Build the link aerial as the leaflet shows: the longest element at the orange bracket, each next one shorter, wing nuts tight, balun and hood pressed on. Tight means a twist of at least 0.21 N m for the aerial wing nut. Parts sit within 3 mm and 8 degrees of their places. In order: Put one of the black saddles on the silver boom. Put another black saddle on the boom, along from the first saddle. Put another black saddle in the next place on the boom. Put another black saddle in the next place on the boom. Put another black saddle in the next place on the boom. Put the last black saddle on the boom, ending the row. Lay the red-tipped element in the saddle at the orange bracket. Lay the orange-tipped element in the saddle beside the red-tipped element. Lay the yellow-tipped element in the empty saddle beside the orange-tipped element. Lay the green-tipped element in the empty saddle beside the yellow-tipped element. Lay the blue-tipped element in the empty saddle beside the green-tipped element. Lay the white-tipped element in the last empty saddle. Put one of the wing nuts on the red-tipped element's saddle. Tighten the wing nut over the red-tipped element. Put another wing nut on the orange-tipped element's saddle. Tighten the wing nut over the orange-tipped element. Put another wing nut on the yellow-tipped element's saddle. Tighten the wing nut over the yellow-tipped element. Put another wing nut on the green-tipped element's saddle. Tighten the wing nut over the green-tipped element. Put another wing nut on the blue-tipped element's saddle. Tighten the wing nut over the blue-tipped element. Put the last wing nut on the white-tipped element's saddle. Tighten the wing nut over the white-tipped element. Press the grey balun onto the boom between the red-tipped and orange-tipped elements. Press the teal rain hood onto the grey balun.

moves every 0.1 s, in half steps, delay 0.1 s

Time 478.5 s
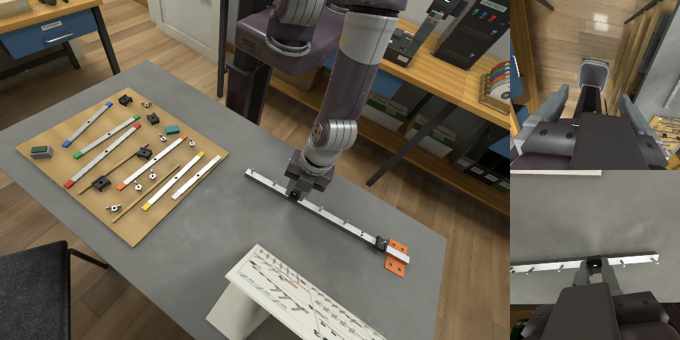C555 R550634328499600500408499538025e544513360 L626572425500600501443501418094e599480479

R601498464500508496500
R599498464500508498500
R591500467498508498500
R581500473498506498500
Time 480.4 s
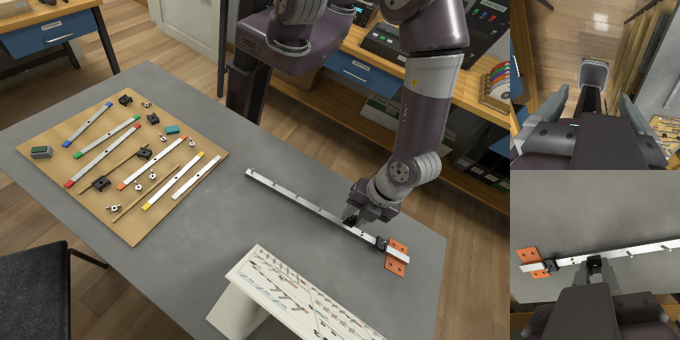C555 R583636315500600500411500546025e565525357 L626572425500600501443501418094e599480479

R501506508
R500508506
R500508504
R500508502
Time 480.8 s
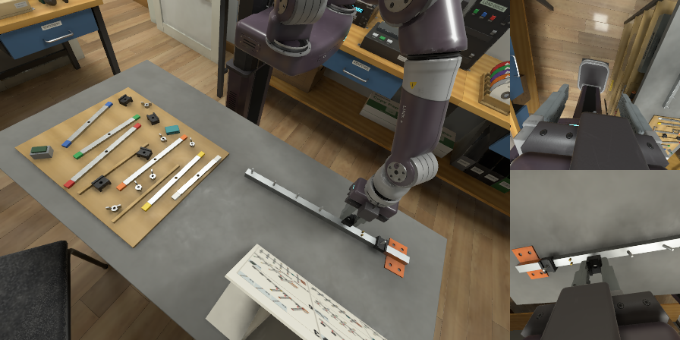C555 R583637316500600500411500546025e565525357 L626572425500600501443501418094e599480479

R500510502
R500510502
R500510504
R500508502
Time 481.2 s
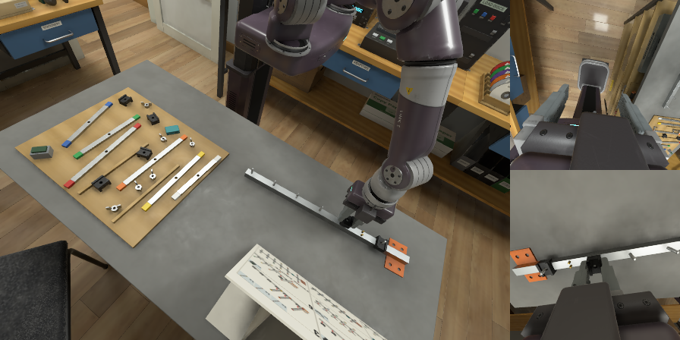C555 R583640316500600500411500546025e566527356 L626572425500600501443501418094e599480479

R498508502
R498508502
R500508502
R500508502
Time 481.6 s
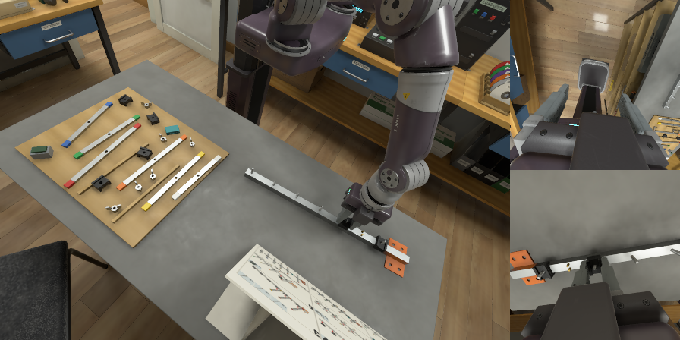C555 R583642316500600500411500546025e566529356 L626572425500600501443501418094e599480479

R500508502
R500508504
R500504502
hold
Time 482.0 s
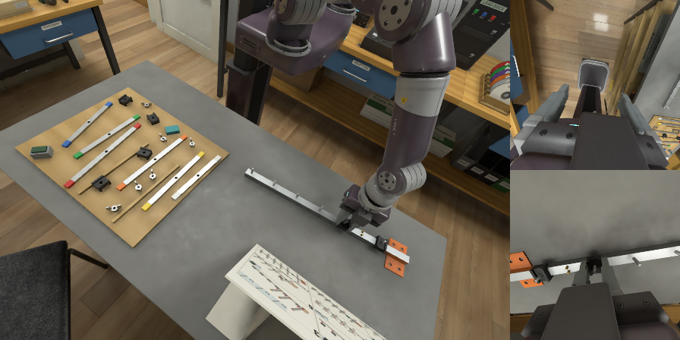C555 R583644316500600500411500546025e566531355 L626572425500600501443501418094e599480479

hold
R500498502
hold
hold
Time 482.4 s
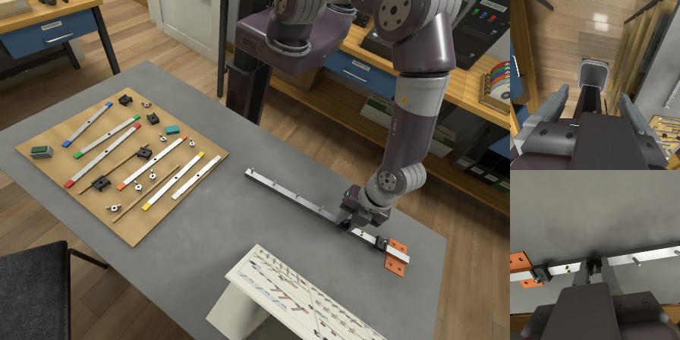C555 R583644316500600500411500546025e566531355 L626572425500600501443501418094e599480479

hold
R500498502500500500515
hold
hold
hold
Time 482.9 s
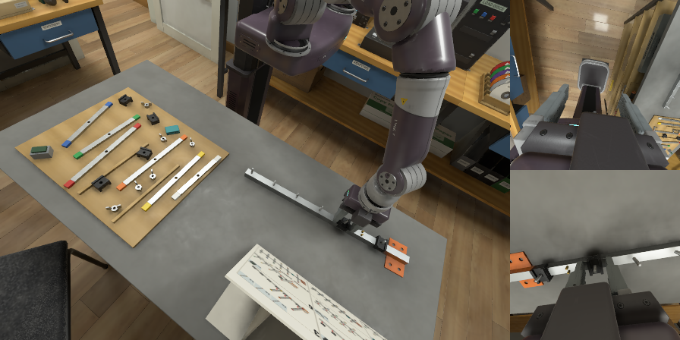C555 R583644316500600500411500546040e566531355 L626572425500600501443501418094e599480479

hold
R500486504
R498472504
R477464510498502500503
R448462518500508500500
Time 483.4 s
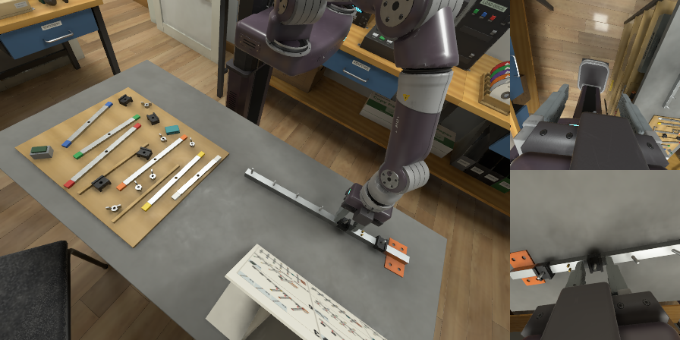C555 R583642316500600500411500546040e566529356 L626572425500600501443501418094e599480479

R424472526500514500500
R405486528500522500500
R399496532502526500500
R399500532502528502500
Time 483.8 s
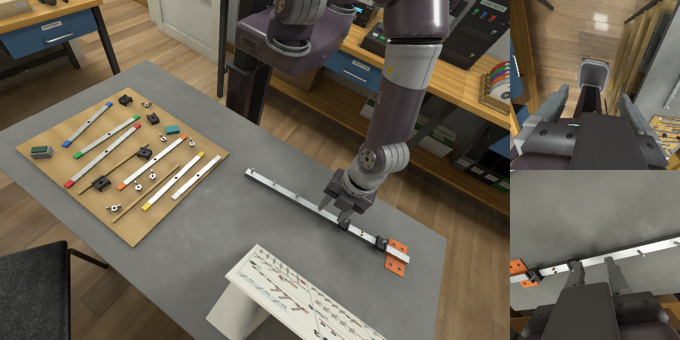C555 R568636321501600499417501555043e556520358 L626572425500600501443501418094e599480479

R399500532500530502500
R399500532500530502500
R399498534502530502500
R399498534502530502500
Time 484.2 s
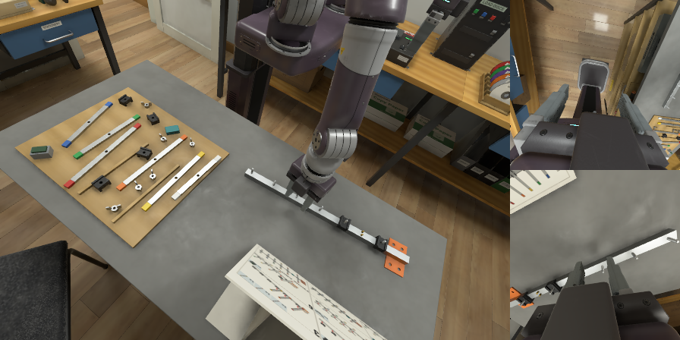C555 R547636327501600499431501572043e543516359 L626572425500600501443501418094e599480479

R397500532500530502500
R397500532500530502500
R397498532500530502500
R397498534500530502500
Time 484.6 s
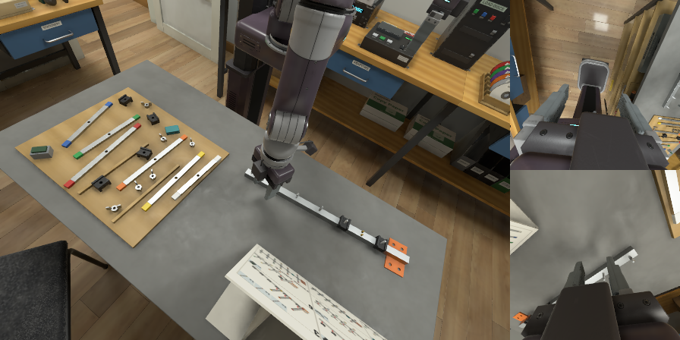C555 R525636334501600500448501586043e528514361 L626572425500600501443501418094e599480479

R397498534502530502500
R399498532502530502500
R399500532500530502500
R397500534500530502500
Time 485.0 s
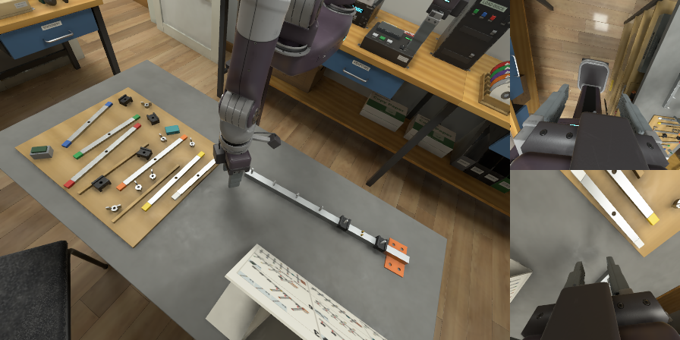C555 R503636340501600500469500595043e513513365 L626572425500600501443501418094e599480479

R397498534502528502500
R399498532502530502500
R399498532500530502500
R399498532500530502500
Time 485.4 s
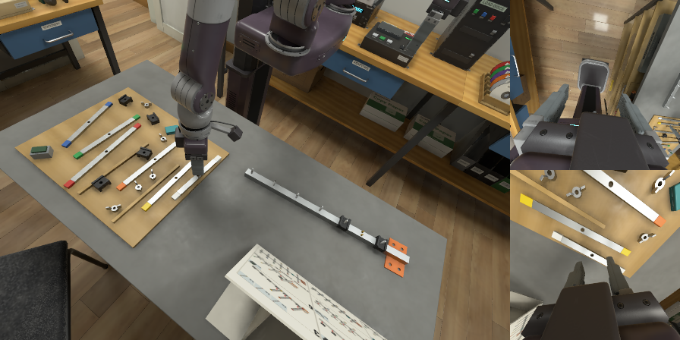C555 R481636347501600500490500600043e499515371 L626572425500600500443501418094e599480479

R401500532500530502500
R399500532500528502500
R405500530502524500500
R418502525502518502500
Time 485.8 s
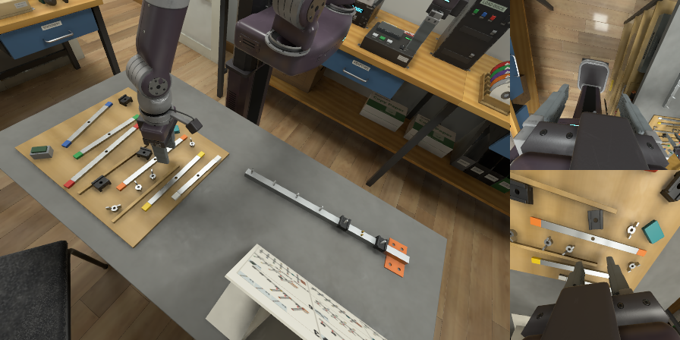C555 R460636354501600499512501599043e487519378 L626572425500600500443501418094e599480479

R438510519500512502500
R461516515500506502500
R477512508
R492506503
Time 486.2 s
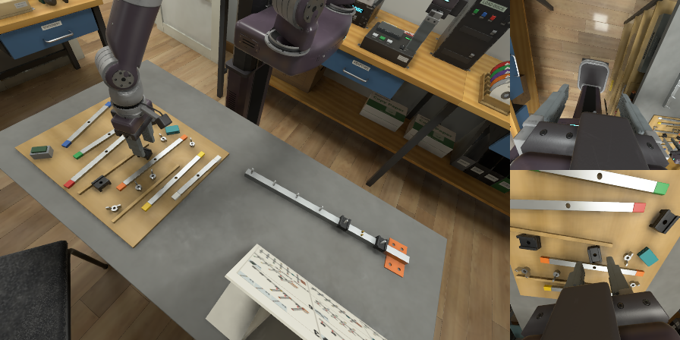C555 R446638358501600500522500598043e479524381 L626572425500600500443501418094e599480479

R500502500
hold
hold
hold
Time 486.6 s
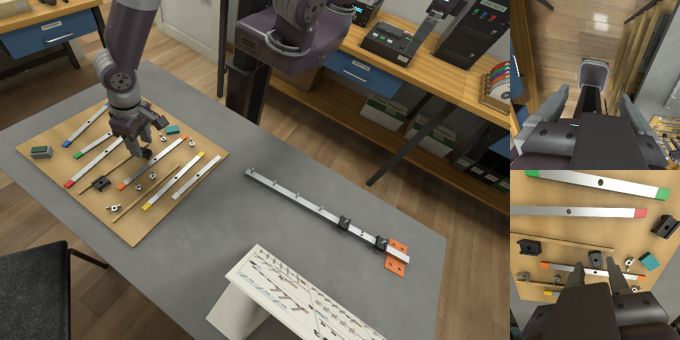C555 R444640358500600500522500598043e479525381 L626572425500600500443501418094e599480479

hold
hold
R502498500
R504498500
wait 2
R502506502500502500500
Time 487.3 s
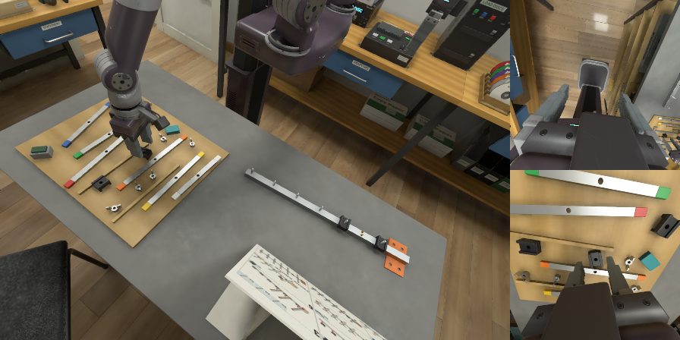C555 R445640358500600500522500598043e479525381 L626572425500600501443501418094e599480479

R502516504
R500522504
R500522502
R502514502
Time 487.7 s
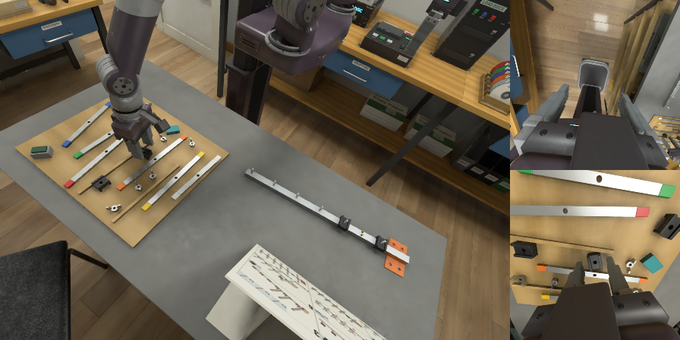C555 R445643359500600500523500597043e478528381 L626572425500600500443501418094e599480479

R502506502
hold
hold
R502496500500500500460
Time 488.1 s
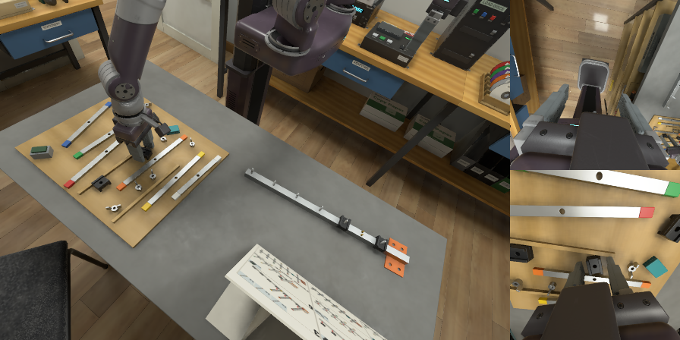C555 R445645359500600500523500597043e477530381 L626572425500600500443501418094e599480479

R502498500500500500460
R502498500500500500460
R502498502500500500490
R502496502500500500490
R502480502500500500490
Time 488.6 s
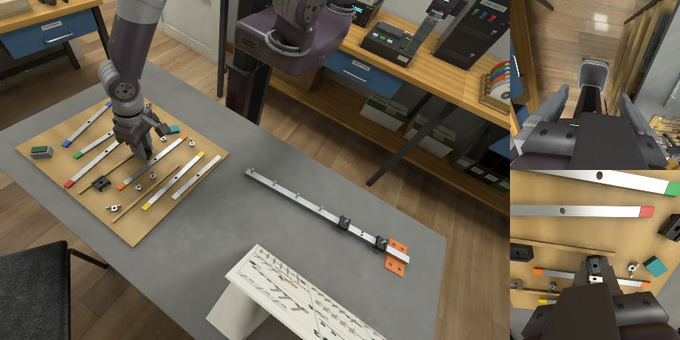C555 R445645359500600500523500597025e477530381 L626572425500600501443501418094e599480479

R506460500
R527448494500496500500
R555448487500488500500
R582464481500478500500
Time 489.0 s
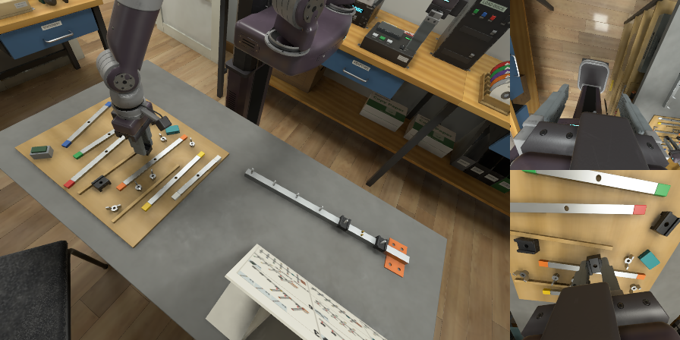C555 R447638358500600500522500598025e480523381 L626572425500600501443501418094e599480479

R600484474500472498500
R607496471500468498500
R607498473500466498500
R607500473500464498500
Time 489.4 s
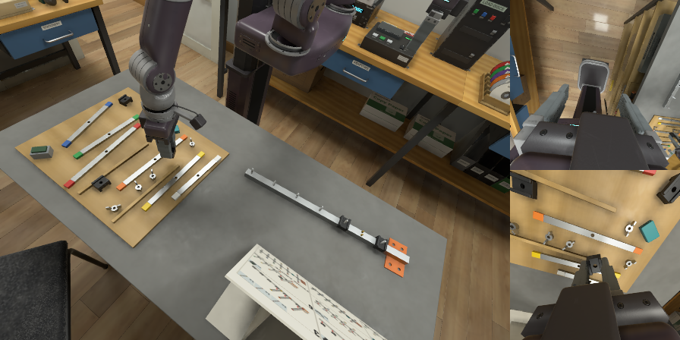C555 R466633352499600500502500600025e492515377 L626572425500600501443501418094e599480479

R609500473500464498500
R609498473500466498500
R609498473500466498500
R609500473500464498500
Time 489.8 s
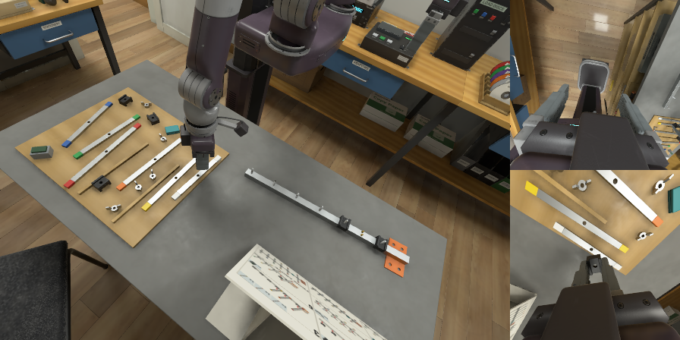C555 R489633346499600500476500597025e505512371 L626572425500600501443501418094e599480479

R607500473498464498500
R607500473498466498500
R608500475500466498500
R608498475500464498500
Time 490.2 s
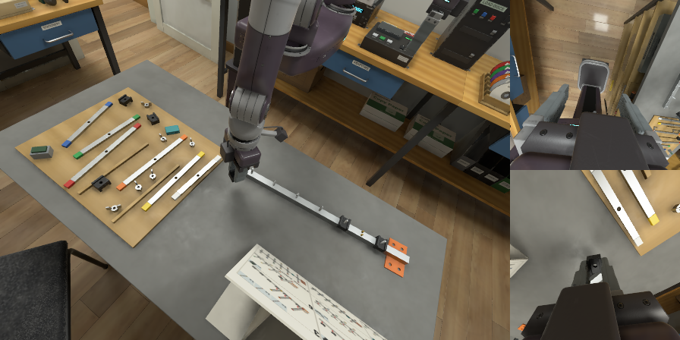C555 R512633339499600500451500587025e520511365 L626572425500600501443501418094e599480479

R611498473500464498500
R609500473500464498500
R609500473498464496500
R606498475500466496500
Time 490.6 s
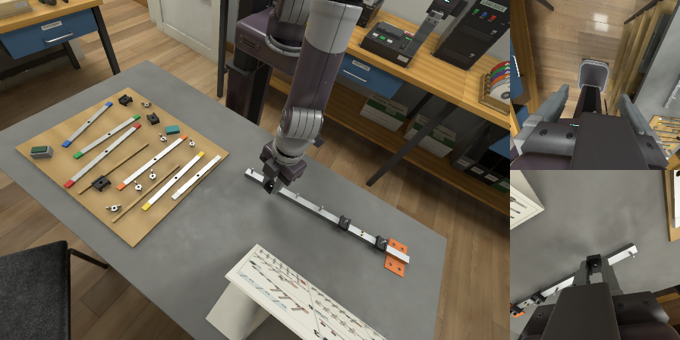C555 R535633333498600500430499571025e536512362 L626572425500600501443501418094e599480479

R604498475500466498500
R596500478500472498500
R588500479498478498500
R565502485498486498500
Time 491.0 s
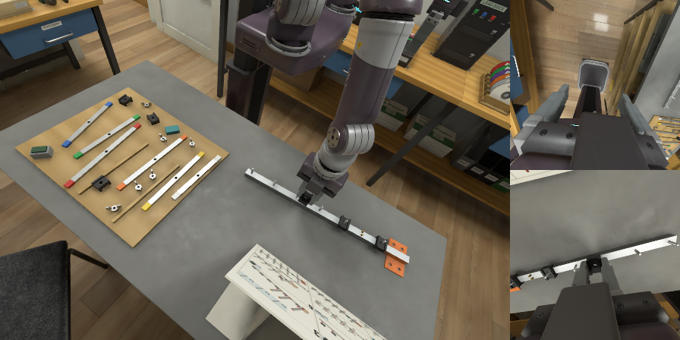C555 R557634327499600500415499553025e550515360 L626572425500600501443501418094e599480479

R543506492500492498500
R522506496
R508504499
hold
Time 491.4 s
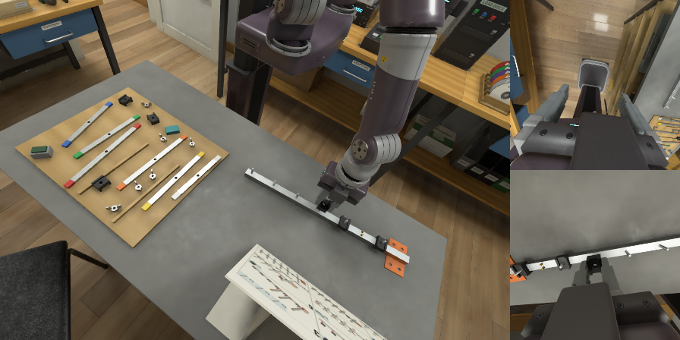C555 R567635324499600500411499546025e556518360 L626572425500600501443501418094e599480479

hold
hold
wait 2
R498498504
hold
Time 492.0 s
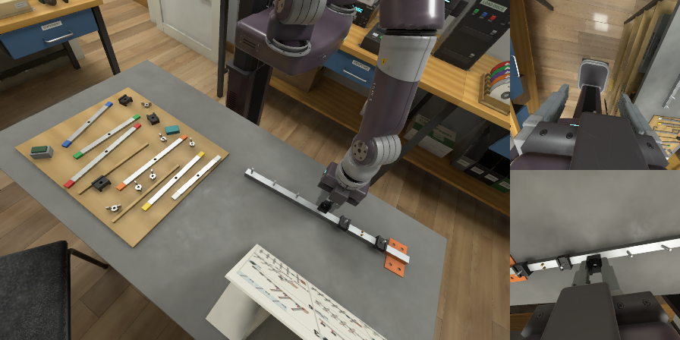C555 R567635324500600500411500546025e556518359 L626572425500600501443501418094e599480479

R498496504
hold
hold
hold
R502502504
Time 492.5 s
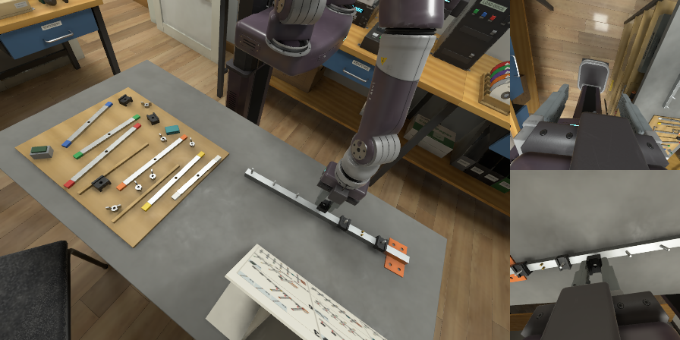C555 R567635324500600500411500546025e556518360 L626572425500600501443501418094e599480479

R501506506
R501508506
R500508506
R500508504
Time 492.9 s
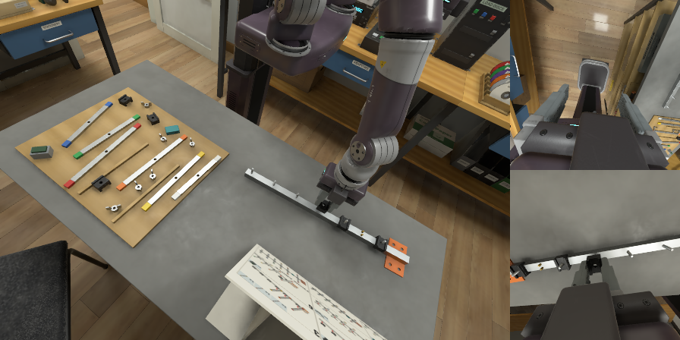C555 R568637325500600500411500546025e557519359 L626572425500600501443501418094e599480479

R498508502
R498510502
R498510502
R500510502
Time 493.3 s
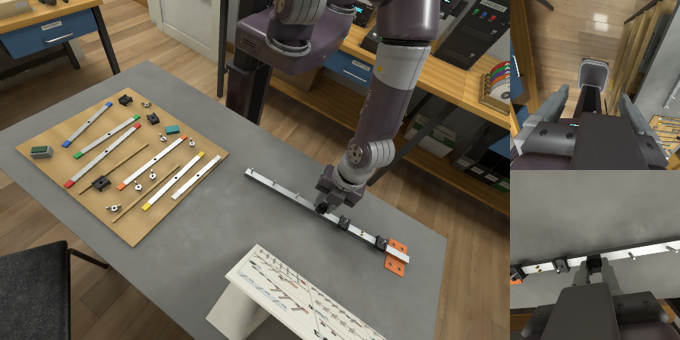C555 R567639325500600500411500546025e557521358 L627572425500600501443501418094e599480479

R500508504
R500508504
R500508502
R500510502
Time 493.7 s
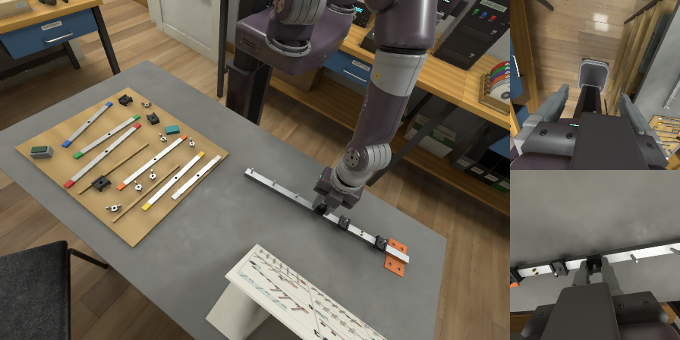C555 R567642325500600500411500546025e557523358 L626572425500600501443501418094e599480479

R498510502
R498508502
R500504502
hold
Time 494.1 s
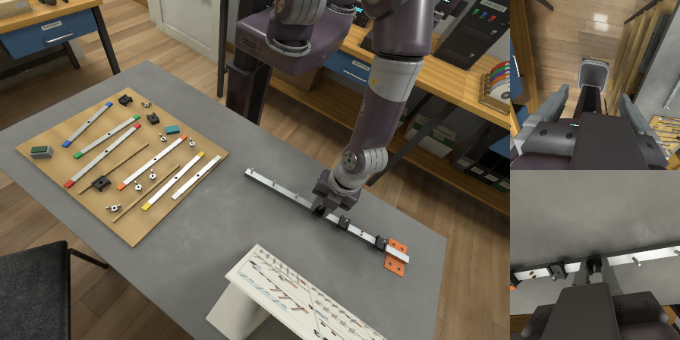C555 R567644325500600500411500546025e557525357 L626572425500600501443501418094e599480479

R500504502
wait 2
R500500502
R500496502500500500515
hold
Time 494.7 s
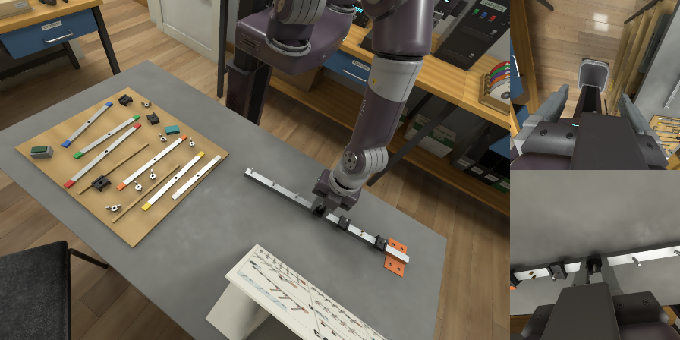C555 R567644325500600500411500546025e557525357 L626572425500600501443501418094e599480479

hold
hold
R500494504
R500480504
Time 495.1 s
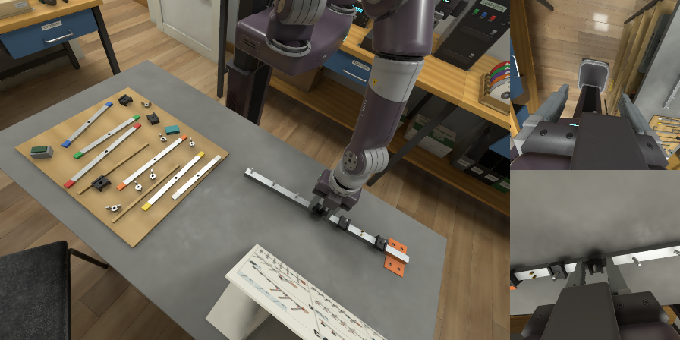C555 R567644325500600500411500546040e557525357 L626572425500600501443501418094e599480479

R494466501
R468462497500500500503
R438466493
R415480489500502500500
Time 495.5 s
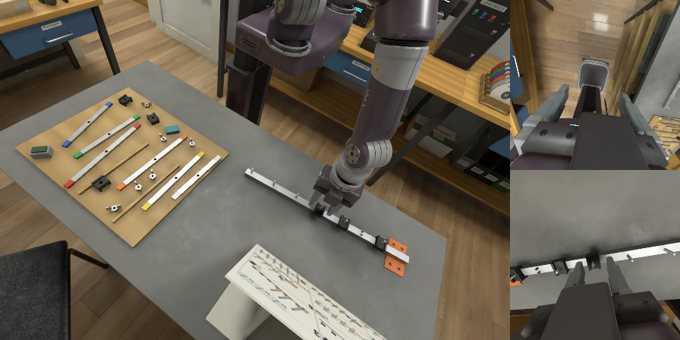C555 R565638324500600500411500546043e555520358 L627572425500600501443501418094e599480479

R403492486500504500500
R399498486
R399498484500502502500
R399498486500504502500
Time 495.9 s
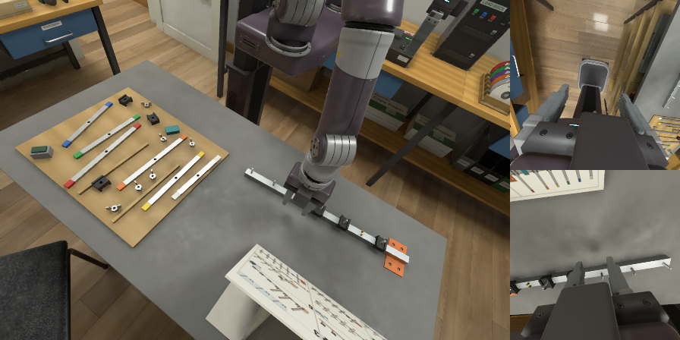C555 R545636321501600500412501548043e542518357 L626572425500600501443501418094e599480479

R397498485
R397498485500504502500
R397498485
R397498485498504502500
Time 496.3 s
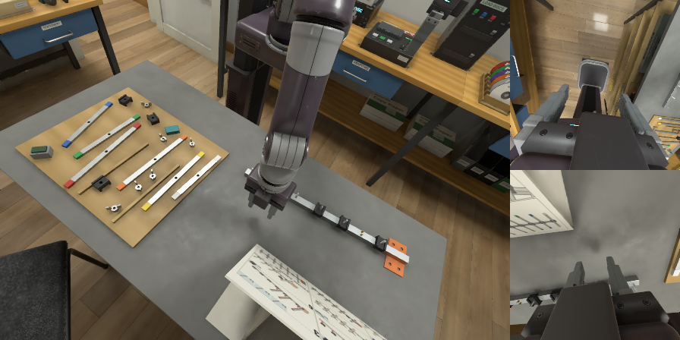C555 R523636318501600500413500550043e528520356 L626572425500600501443500418094e599480479

R399498486
R397498485500504502500
R399498486
R401498484500502502500
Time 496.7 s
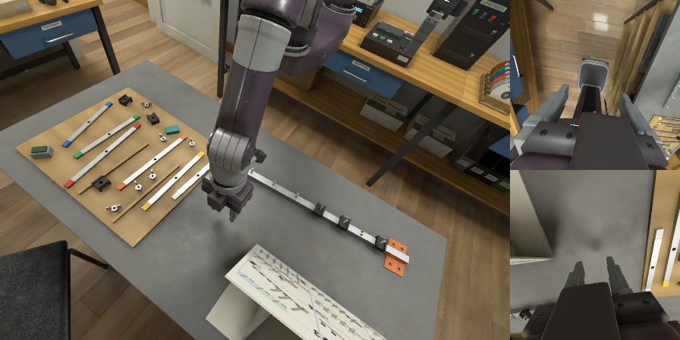C555 R501636314501600500415501552043e515523356 L626572425500600500443500418094e599480479

R405498486498504502500
R417498489
R435498491
R452498494
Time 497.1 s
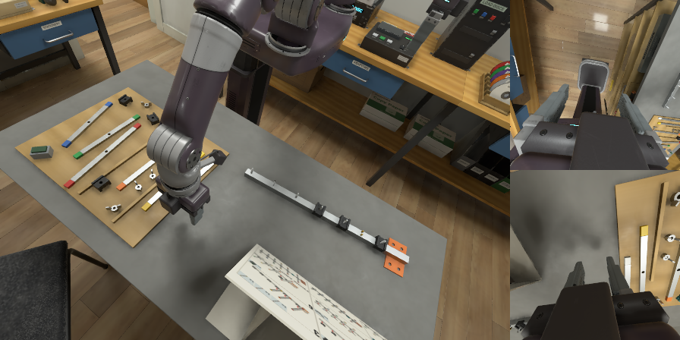C555 R481635311501600500416501554043e504530356 L626572425500600500443501418094e599480479

R470500498
R486498499
R496498500
hold
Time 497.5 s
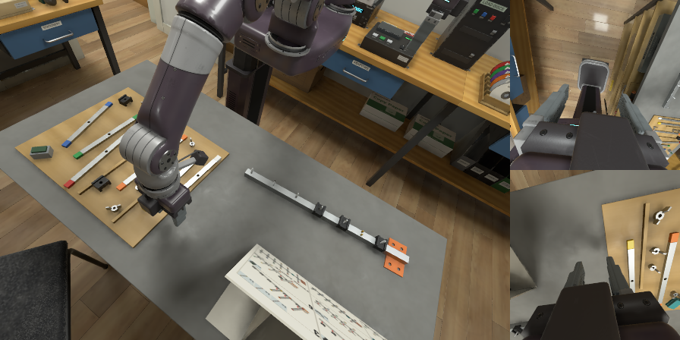C555 R473636310501600500416500554043e500533356 L626572425500600500443501418094e599480479

hold
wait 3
R502498500
hold
hold
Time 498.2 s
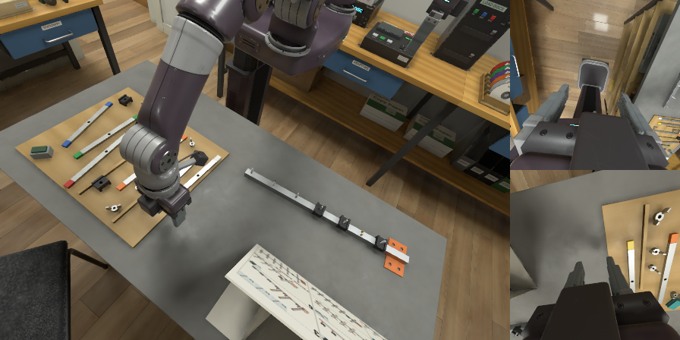C555 R473636310500600500416500554043e500533356 L626572425500600501443501418094e599480479

hold
B497500500
B487498501
B474496502
B462494502
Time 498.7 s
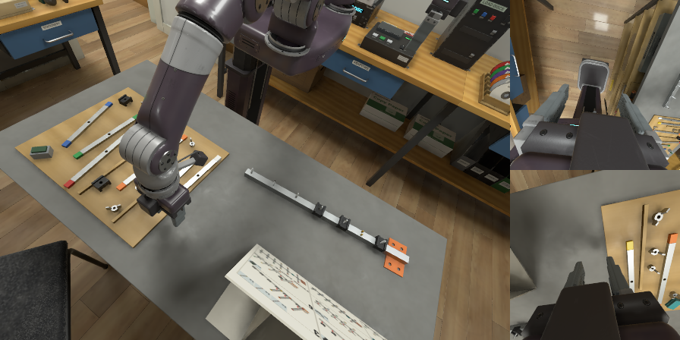C555 R472636310500600500416500554043e498533357 L626573425500600501444501417094e597480480

B452493502
B444492503
B440491504
B439491503
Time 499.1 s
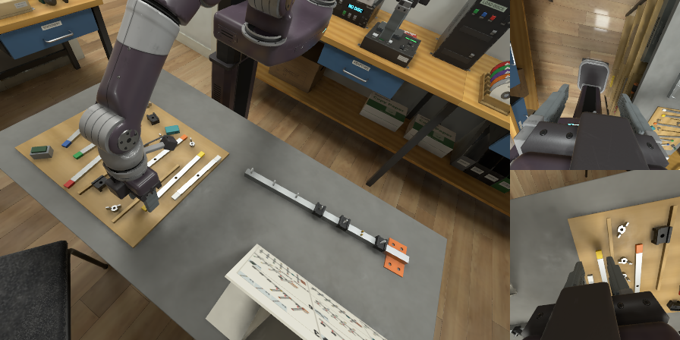C555 R454636319500600500416500554043e480533366 L606572435500600501444501417094e578480489

B443492503
B449493503
B456493502
B468495502
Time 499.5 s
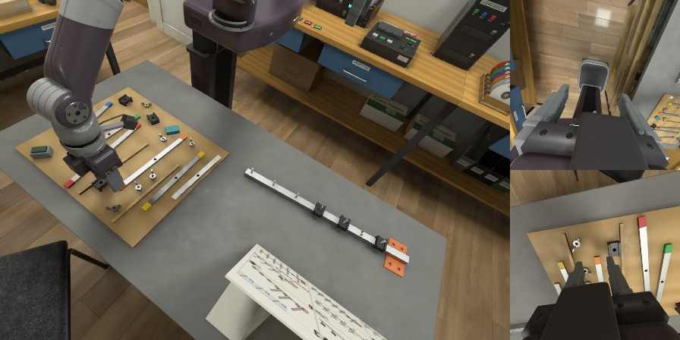C555 R433636329500600500415501553043e459533376 L583572447501600500445501417094e556480500

B482497501
hold
hold
hold
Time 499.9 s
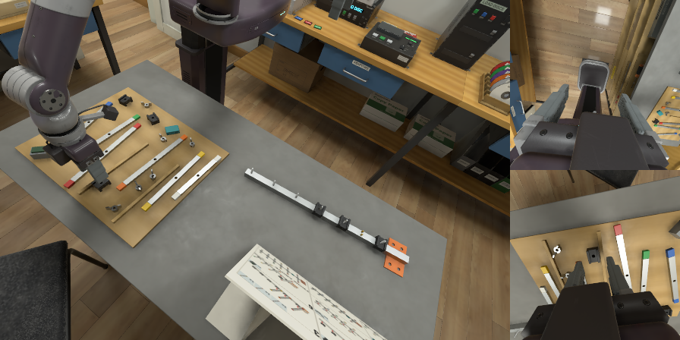C555 R424636332501600500415501553043e451533379 L575572451501600500445501416094e547480504

hold
hold
hold
hold
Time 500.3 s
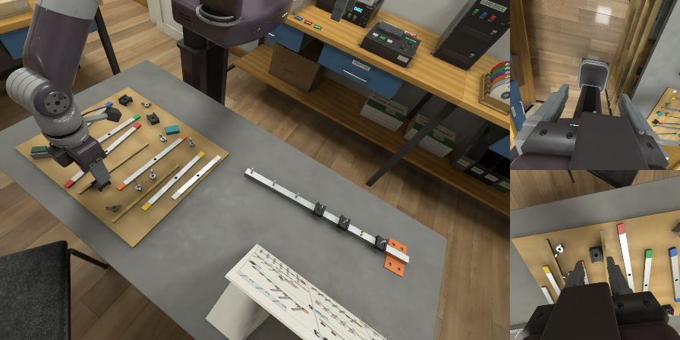C555 R425636332500600500415500552043e451533379 L576572451500600501445501416094e547480504

hold
R504506502
R504512502
R502516502
